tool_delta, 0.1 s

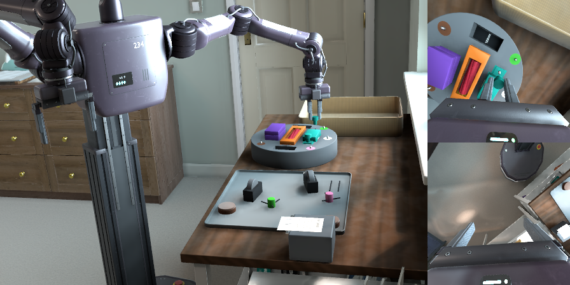R -379 378 1244, 0 100 0, 81 0 59, 110. L 336 640 2040, 0 100 -1, 100 0 1, 23. Base. Camera 778, -3 33 94, 100 9 0

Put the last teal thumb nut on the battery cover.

R500499500500500500500 L504502507499501498477 B500500500
